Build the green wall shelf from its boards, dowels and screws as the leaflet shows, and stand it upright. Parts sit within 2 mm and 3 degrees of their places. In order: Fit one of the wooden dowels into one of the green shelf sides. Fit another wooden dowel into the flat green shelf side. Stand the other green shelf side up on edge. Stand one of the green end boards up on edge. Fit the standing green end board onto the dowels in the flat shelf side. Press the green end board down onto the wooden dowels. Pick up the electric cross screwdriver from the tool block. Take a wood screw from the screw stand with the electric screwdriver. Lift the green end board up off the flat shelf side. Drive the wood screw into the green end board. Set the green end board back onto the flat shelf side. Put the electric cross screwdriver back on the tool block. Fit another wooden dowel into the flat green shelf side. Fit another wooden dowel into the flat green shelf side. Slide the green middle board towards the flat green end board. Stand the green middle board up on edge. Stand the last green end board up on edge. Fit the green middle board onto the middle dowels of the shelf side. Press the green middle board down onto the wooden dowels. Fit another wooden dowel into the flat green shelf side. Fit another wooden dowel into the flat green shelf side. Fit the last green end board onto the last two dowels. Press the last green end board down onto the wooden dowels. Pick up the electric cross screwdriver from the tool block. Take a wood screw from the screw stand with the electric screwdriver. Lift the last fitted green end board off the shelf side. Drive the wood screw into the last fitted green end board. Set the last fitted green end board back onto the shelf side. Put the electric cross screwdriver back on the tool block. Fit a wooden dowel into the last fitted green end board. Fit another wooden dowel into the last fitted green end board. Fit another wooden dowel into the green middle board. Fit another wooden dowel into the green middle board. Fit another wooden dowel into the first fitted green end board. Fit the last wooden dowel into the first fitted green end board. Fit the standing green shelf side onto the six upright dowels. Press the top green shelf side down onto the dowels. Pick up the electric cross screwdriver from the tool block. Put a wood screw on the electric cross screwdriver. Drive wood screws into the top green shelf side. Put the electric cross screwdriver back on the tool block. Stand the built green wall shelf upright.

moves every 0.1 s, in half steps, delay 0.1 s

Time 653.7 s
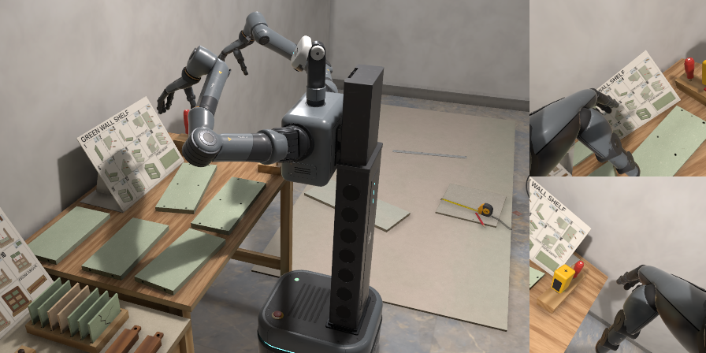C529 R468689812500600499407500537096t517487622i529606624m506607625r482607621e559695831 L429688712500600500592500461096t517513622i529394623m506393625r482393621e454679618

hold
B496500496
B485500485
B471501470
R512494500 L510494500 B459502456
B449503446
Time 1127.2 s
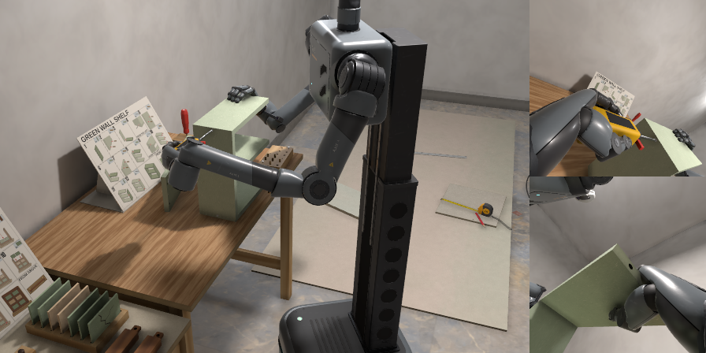C529 R476688723437501422498400500011t515532623i525559624m506559624r486560620e576665763 L442687635541520589591498458035t521478623i526426625m506428625r486435620e533690580

hold
hold
hold
hold
hold
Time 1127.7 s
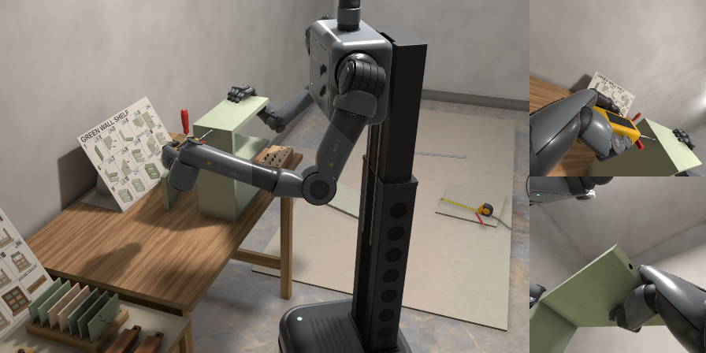C529 R476688723437501422498400500011t515532623i525559624m506559624r486560620e576665763 L442687635541520589591498458034t522478623i526426625m506428625r486435620e533690580

hold
hold
hold
hold
R497496482 L511498520
R500496488 L508496514
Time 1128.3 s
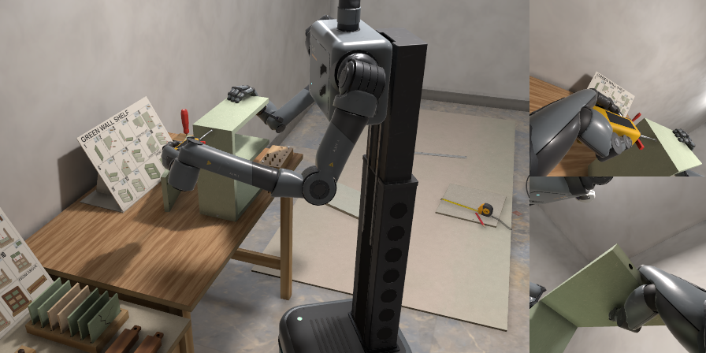C529 R476688723437501422498400500011t515532623i525559624m506559624r486560620e576665763 L442687635541520589591498458035t522478623i526426625m506428625r486435620e533690580

R501496494 L505496508
R504496498 L502496501
R504496498 L499496490
L494498478
L490498469
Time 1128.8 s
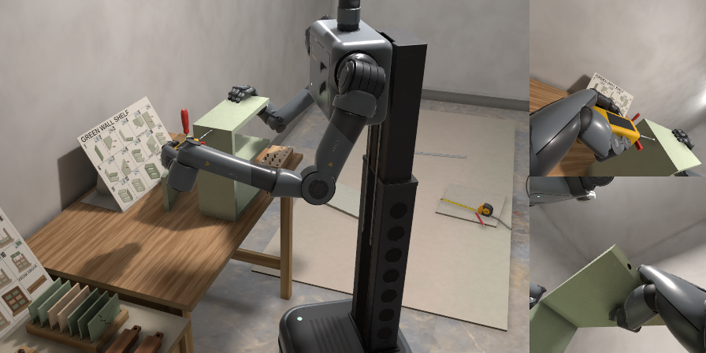C529 R477688723437501422498400500011t516532623i525559624m506560624r486560621e576665763 L441686634542520589591500458035t518478623i526427625m506427625r486433621e532690580

L489498468
L494498478
hold
Lt508446469m500521492
hold
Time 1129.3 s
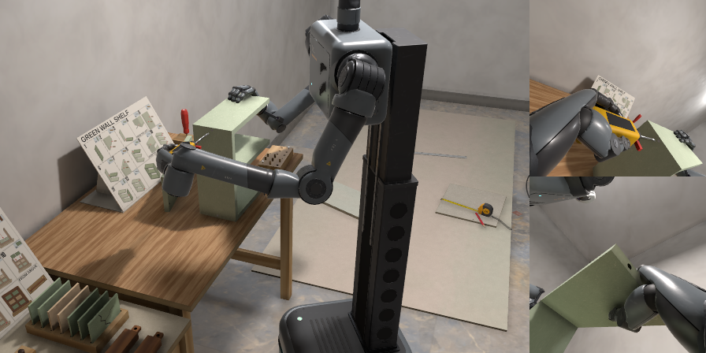C529 R477688723437501422498400500011t516532623i525559624m506559624r486560620e576665763 L439686629541520589591500458035t518478623i526427625m506427625r486433621e530689578

L504498498
L516498484
R500494496500500500500 L532498470
R495482481505500499500 L550498455t509446469
R487470462511500497500e502480513 L564498443
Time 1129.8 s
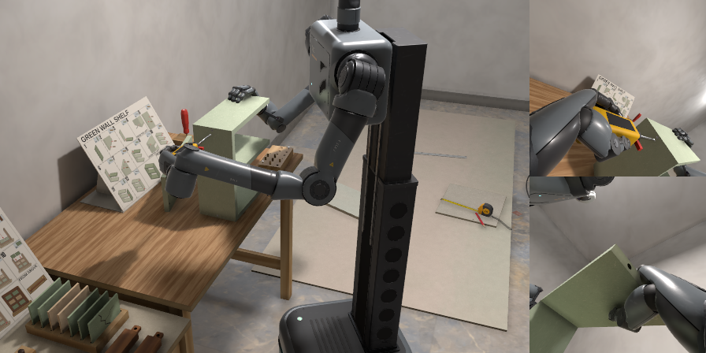C529 R477688723437502422498400500011t516532623i525559624m506559624r486560620e576664764 L443686625541520589591500458035t519478623i526427625m506427625r486433621e536690576

R480460444517500494500e503476515 L572498433
R475454432521500492500 L575498428
R473454424523502493500 L578498427
R473458424523502493500 L577498429
R471462423524500491500 L577498429
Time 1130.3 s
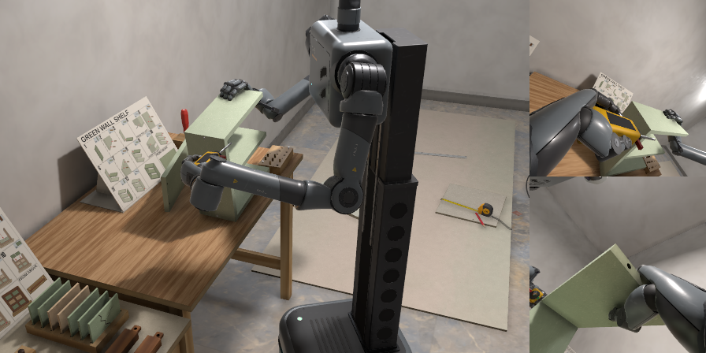C529 R469678707438520424490402482011t516532623i525559624m506560624r486560620e576659767 L462686607541520589591500458035t521478623i526426625m506428625r486434620e554692569

R471466420524500491500 L577498429
R469470419521500492500 L574498434
R470474417521500492500 L565498441
R469480419524500491500 L552498452
R469484419524500491500 L536498466
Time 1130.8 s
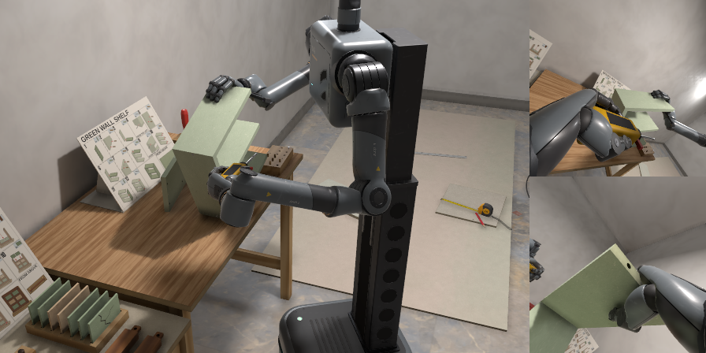C529 R460672685442542430481410461011t516532623i525559624m506560624r486560620e564661770 L480686589541520589591500458035t521478623i526426625m506428625r486434620e568691564

R469488419523502493500 L520498482
R467492418523502493500
R467496418524500491500 L501498498
R467500418524500491500
R468504421524500491500
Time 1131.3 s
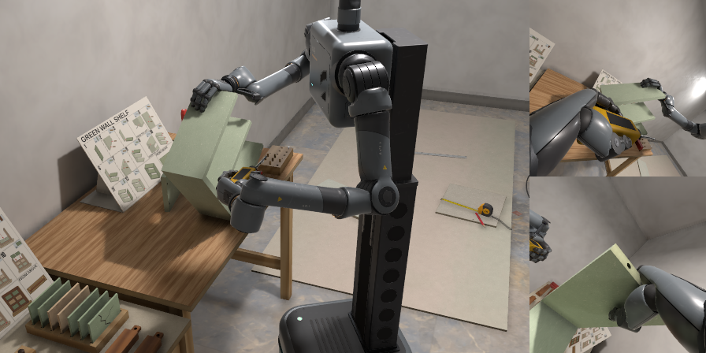C529 R450671663447562442473423443011t516532623i525559624m506560624r486560621e538665769 L484686586541520589591500458035t521478623i526426625m506428625r486434620e569690564

R468508421523500493500
R468512421523500493500
R468516421524500491500
R467522422524500491500 L502498501501500498500
R469524423521502492500
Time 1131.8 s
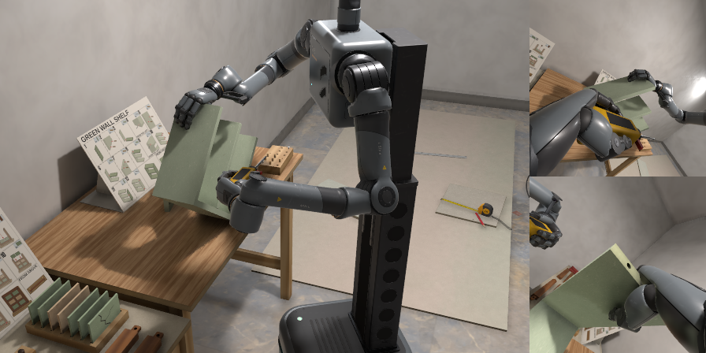C529 R441676642454578457467440427011t516532623i525559624m506560624r486560620e507665758 L484686586541520589591500458035t521478623i526426625m506428625r486434620e569690564

R470528424521502492500
R470532424524500491500
R471536427524500491500
R473540428523500493500
R475544432523500493500
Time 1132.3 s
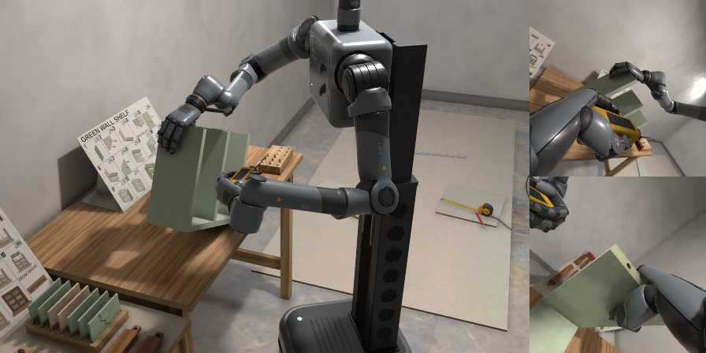C529 R432686622463589475462461416011t516532623i525559624m506560625r486560621e487663736 L484687586541519589591500458035t521478623i526426625m506428625r486434620e569690564

R476546435523500493500
R477546440521500492500
R479546446520500493500t510552464i497468481m500482490
R483538458516500496500
R489530468514500496500
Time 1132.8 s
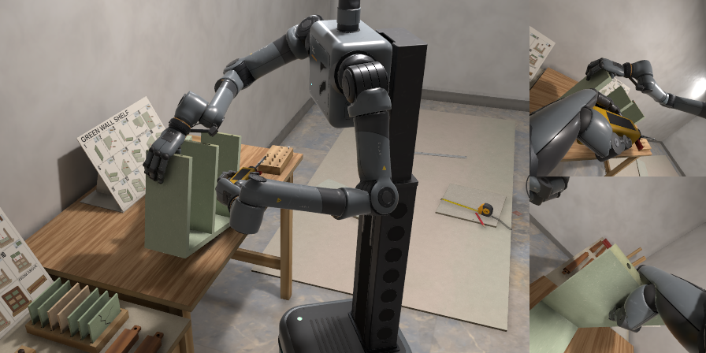C529 R425700605471596493460482410011t516532623i525559624m506560625r486560621e478660714 L484687586541519589591500458035t521478623i526426625m506428625r486434620e569690564

R490526473511500497500
R490526473511500497500
R491526476511500497500
R491528476511500497500
R491526476511500497500
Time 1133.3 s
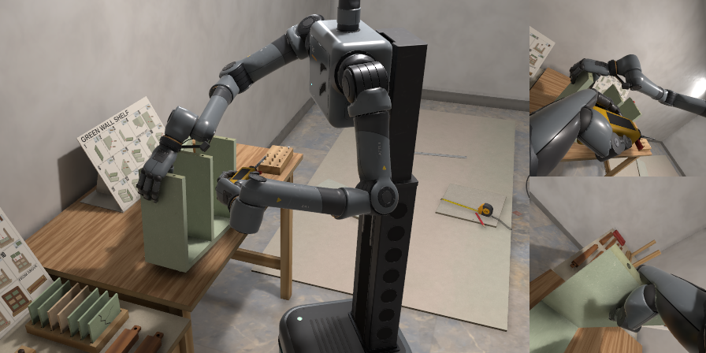C529 R422710598476597504460494409011t516532623i525559624m506560624r486560621e477658700 L484687586541519589591500458035t521478623i526426625m506428625r486434620e569690564

R492522479510500499500 Lt508446469r500508498
R495510488e499488469
hold
hold
Li497537485m500518493r500503499
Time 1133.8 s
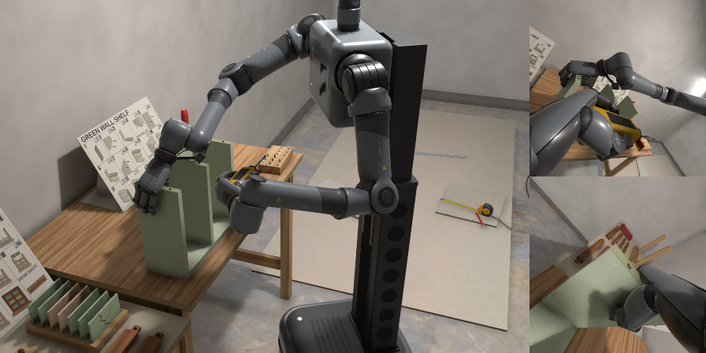C529 R421715594478597510460500409011t516532623i525559624m506560624r486560621e478656693 L484686586541519589591500458034t524478623i526426625m506429625r486437620e569690564

hold
hold
hold
L504496505
hold
Lt503445469
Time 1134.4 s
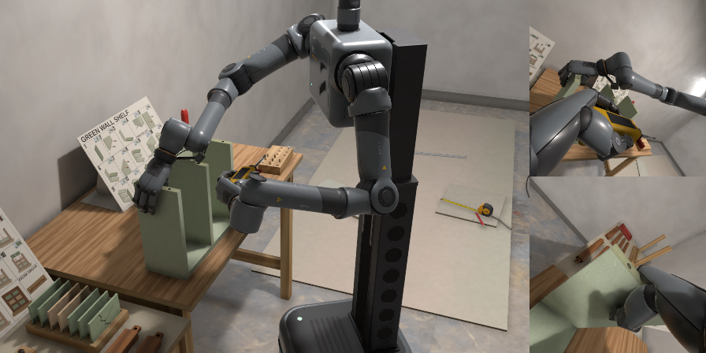C529 R421715594478597510459500409011t516532623i525559624m506560624r486560621e478656693 L484686586541519589591500458034t524478623i526426625m506429625r486437620e569690564

hold
hold
R502498501500500500500t504531487i499483493m500491496r500496499 L514482504r500506498
Rt500501500i500499500m500499500r500499500 L529464506
R503498502t500499500i500501500m500501500r500501500 L542446508
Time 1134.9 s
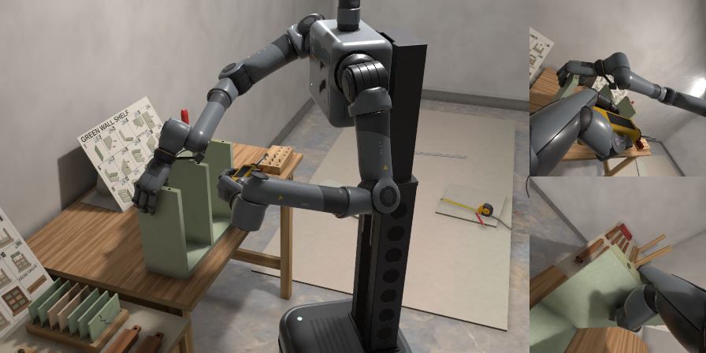C529 R421715594479597510459500409012t516531623i525560625m506560625r486561621e478656693 L487683587541519589591500458035t522478623i526426625m506428625r486436621e572690564

R503496502t500499500i500502500m500502500r500502500 L549434511
R507482500t500499499i500502499m500502499r500503500 L552430510
R510464499t500499499i500502499m500503499r500503500 L549434511
R514444496t501493500i501508500m500508500r499508500 L542446508
R517430494t501489500i501513500m500513500r499513500 L529460506
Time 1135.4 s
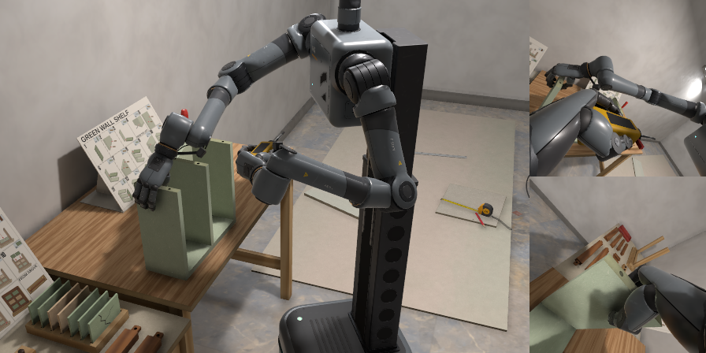C529 R423707594478597510459500409021t516527623i525564624m506565624r486565621e476654694 L500666589541520589591500458035t522478623i526426625m506428625r486436621e582687563

R519418491t501488501i501514501m500512501r499513500 L515478502
R518412492t500493500i501508500m500508500r499508500
R515414495t500497500
R509424496
R504440500e489468498
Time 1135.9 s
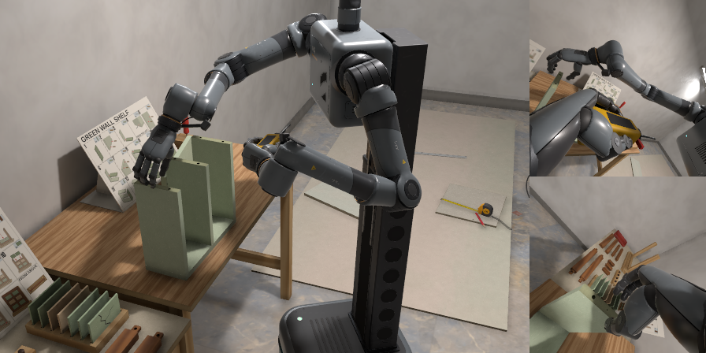C529 R427686592478597510460500409044t517516623i526576624m506577624r485578621e473646695 L502664589542519589591500458035t522478623i526426625m506428625r486436621e583687563

R502456501
R500476500
hold
hold
hold
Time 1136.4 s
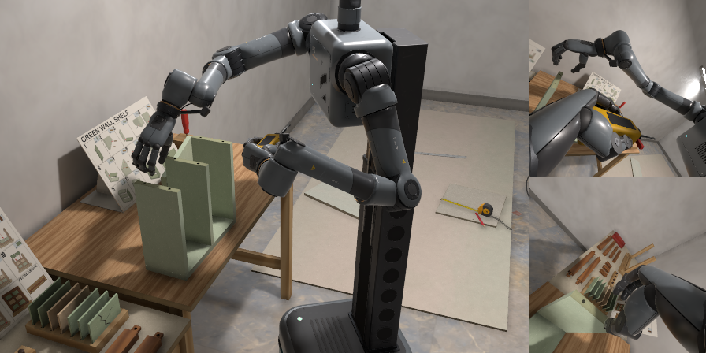C529 R427680592478597510459500409044t516516623i526577624m506577624r485578621e472643695 L502664589542519589591500458035t522478623i526426625m506428625r486436621e583687563

hold
hold
L499498502
R501500503 L497498501
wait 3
B500500498
B500500492
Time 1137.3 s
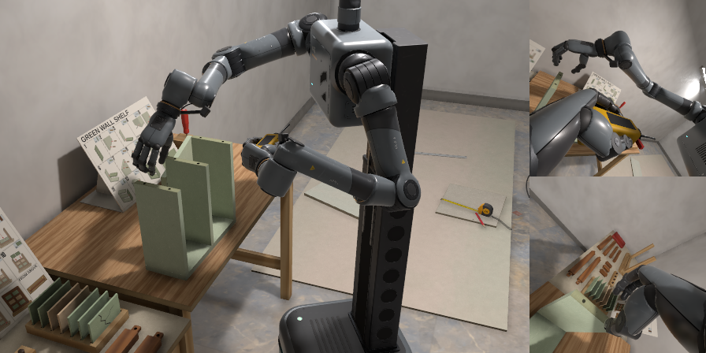C529 R427680592478597510459500409044t516516623i526577624m506577624r485578621e472643696 L501664589542519589591500458035t522478623i526426625m506428625r486436621e583687563

B501500482
B502500471
B502500461
R497500505 B502500453
L498498504 B502500447
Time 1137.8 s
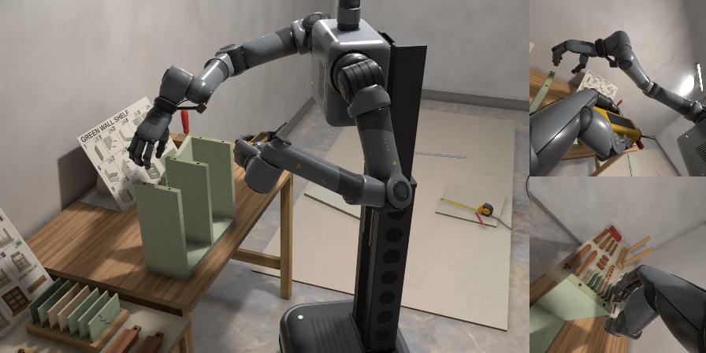C529 R420680606479597512451500413044t516516623i526577624m506577624r485578621e476643707 L494664596550519585586500449035t522478623i526426625m506428625r486436621e571687562

B503500441
R501498503 L501498503 B503500434
B504500428
B504500423
B504500420
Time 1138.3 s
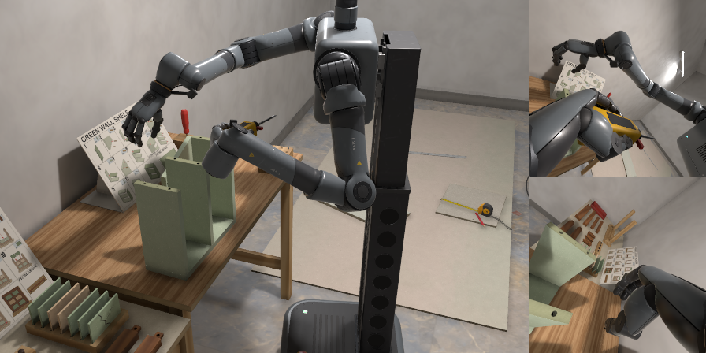C529 R411680644483597517432500427044t516516623i526577624m506577624r485578621e490643729 L480664616568519570572500430035t522478623i526426625m506428625r486436621e546687566

B504500418
Lt504445469i497536485r501507497 B504500417
B504500418
B504500419
B504500421
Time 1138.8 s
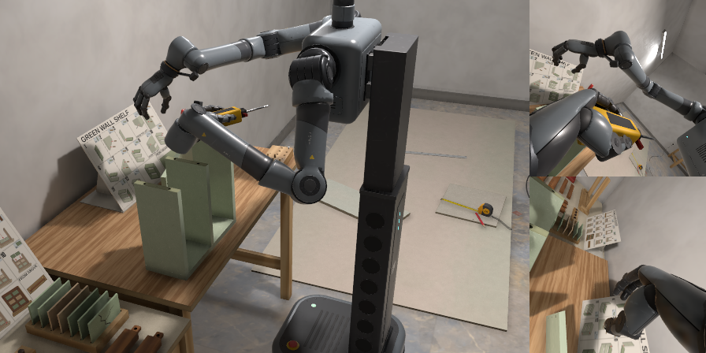C529 R413680693489597521413500451044t516516623i526577624m506577624r485578621e514643750 L470664646586519546547500412035t521478623i526427625m506428625r486435620e518687577

B504500423
B504500429
B503500434
B503500441
B503500448
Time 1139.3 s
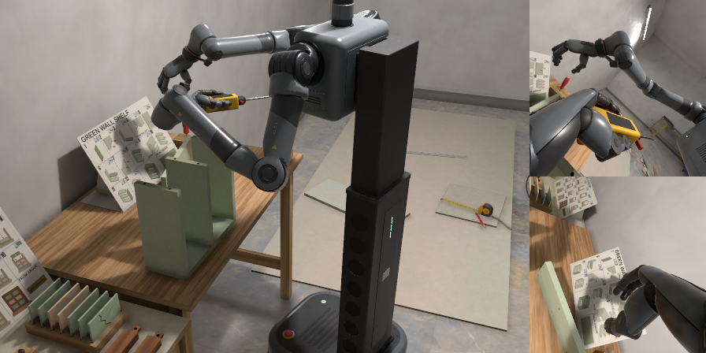C529 R426680734494597523403500476044t516516623i526577624m506577624r485578621e538643762 L469664673596519522522500402035t520478623i526427625m506428625r486435620e497687594

B502500457
R501500497 B502500466
B501500475
L500498496 B501500484
R498498497 B500500493
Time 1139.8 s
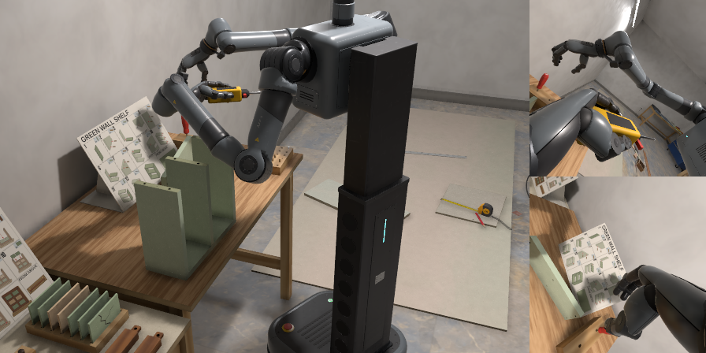C529 R437680753498597524401500489044t516516623i526577624m506577624r485578621e550643765 L472664687598519508509500400035t520478623i526427625m506428625r486435620e490687603

hold
hold
R501500497
hold
hold
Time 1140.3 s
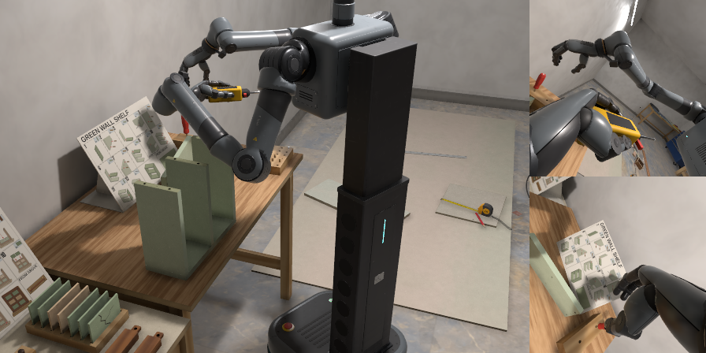C529 R437680753498597524401500490044t516516623i526577624m506577624r485578621e550643765 L472664687598519508508500400035t520478623i526427625m506428625r486435620e490687603

hold
hold
R520500507 L498476508501502506500
R544500516 L496452516502504515500
R566500527 L494426526504506523500
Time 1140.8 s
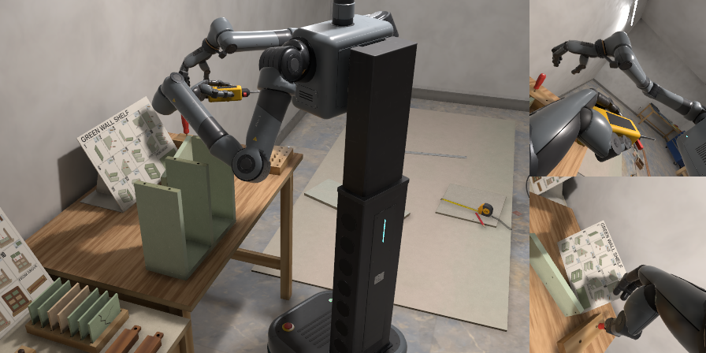C529 R440680753498597524401500490044t516516623i526577624m506577624r485578621e554644767 L471661688597522507507501400035t520478623i526427625m506428625r486435620e485686605

R583500533 L493410536504506528500
R593500537 L490408543505508529500t507445469i497536486r501509497
R597500537 L488420548506508531500
R600500537 L484450560506508534500
R600500537e601496527 L479482572506508534500
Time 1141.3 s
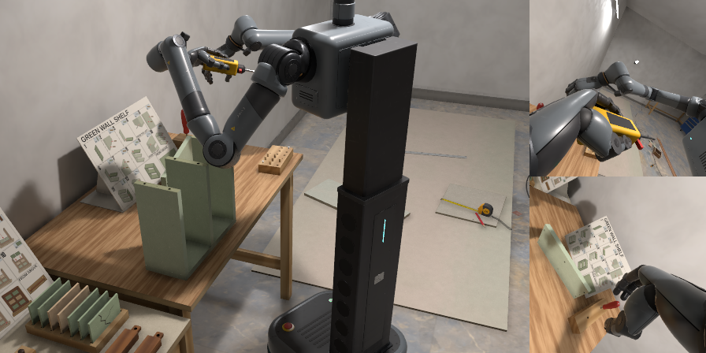C529 R463680762497597524401499490044t516516623i526577624m506577624r485578621e578648777 L469640698588548502499507400035t521478623i526427625m506428625r486436620e462677618

R594500536 L474514584505508532500
R585500532 L473536589505508532500
R568500526 L474552587507508533500
R548500519 L476560583507506533500
R526500508 L477566580506506534500
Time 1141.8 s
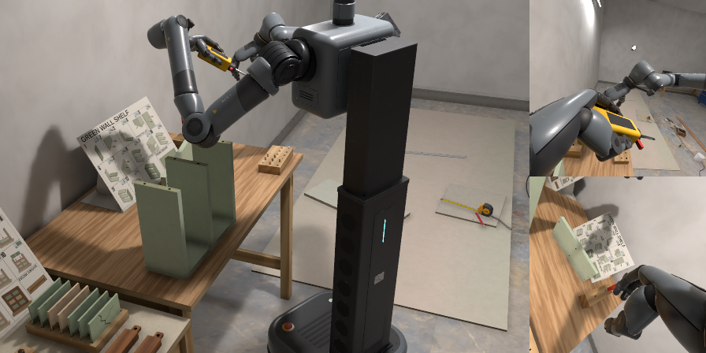C529 R486680770497597524400499490044t516516623i526577624m506577624r485578621e599646779 L462649721570572499488510401035t521478623i526427625m506428625r486436620e452670633

L478568577506508534500
L477572576506508534500
L478572577508508534500
L480572578508508534500
L482570577505508534500
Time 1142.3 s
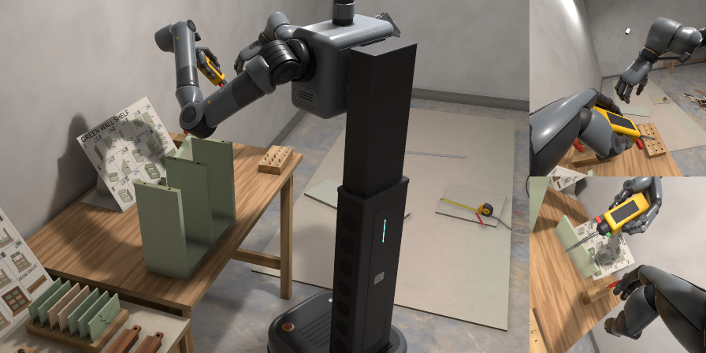C529 R487680770498597524400500490044t516516623i526577624m506577624r485578621e600646779 L455668743545589499477511403035t522478623i526427625m506428625r486436620e451668646

L481570575505508534500
L481572575506508535500
L479574576506510535500
L480572578506510535500
L482572577507508533500
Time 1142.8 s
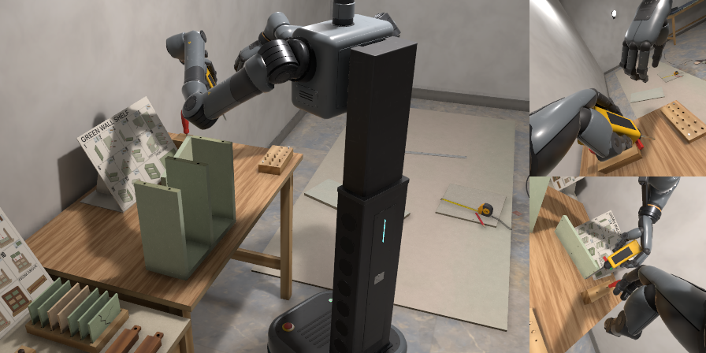C529 R487680770498597524400500490044t516516623i526577624m506577624r485578621e600646779 L449687764516599502466507406035t522478623i526427625m506428625r486436620e452666660

L483572574507508533500
L483570572507508533500
L485562566506508531500
L489550553505508525500
L493536536504506519500
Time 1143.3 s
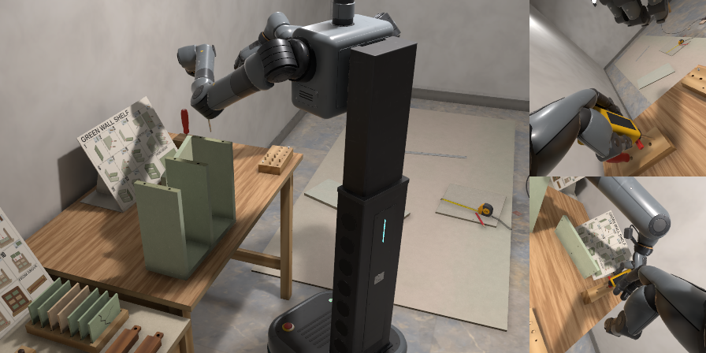C529 R487680771498597524400500490044t516516623i526577624m506577624r485578621e600646779 L443705784488599507458502409035t522478623i526427625m506428625r486436620e458664674

L498520517
L502506503502500503500
hold
hold
hold
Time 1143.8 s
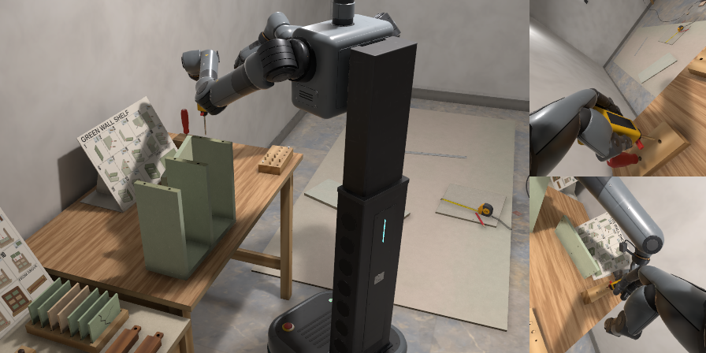C529 R487680770498597524400500490044t516516623i526577624m506577624r485578621e600646779 L442709788482598509457501410035t522478623i526427625m506428625r486436620e459664676

hold
L503500501
hold
hold
hold
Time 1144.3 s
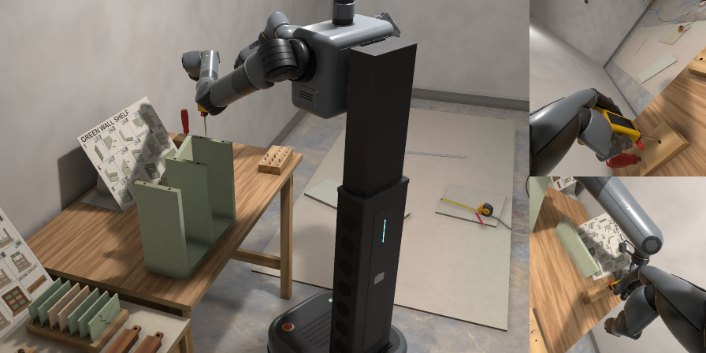C529 R487680770498597524400500490044t516516623i526577624m506577624r485578621e600646779 L442709788482598509457501410035t522478623i526427625m506428625r486436620e460664676

L500506500498506501500
L498516501497510502500
L498520501497510502500
L500516500498508501500
L499514498
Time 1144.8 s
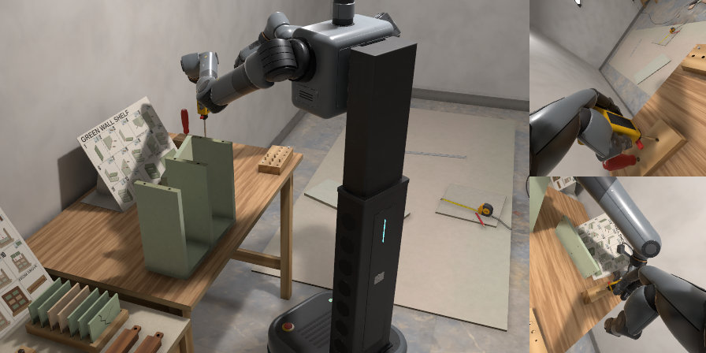C529 R487680771498597524400500490044t516516623i526577624m506577624r485578621e600646779 L442714788481598509451498413035t522478623i526427625m506428625r486436620e460663679

L499514498
L502514499
L502512499
L502506499
hold
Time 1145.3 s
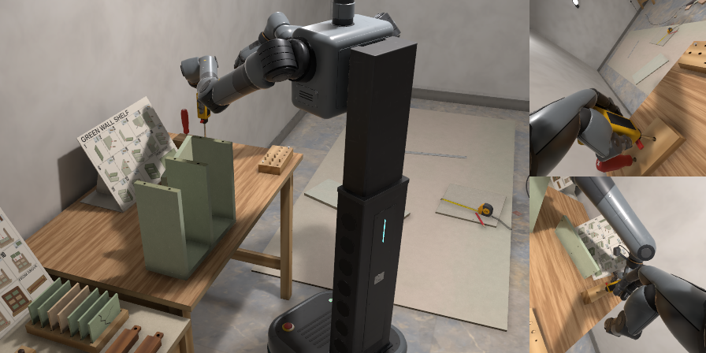C529 R487680771498597524400500490044t516516623i526577624m506577624r485578621e600646779 L442717788482598508451498413035t522478623i526427625m506428625r486436620e461664679

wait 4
L499496498
hold
hold
hold
L502510499
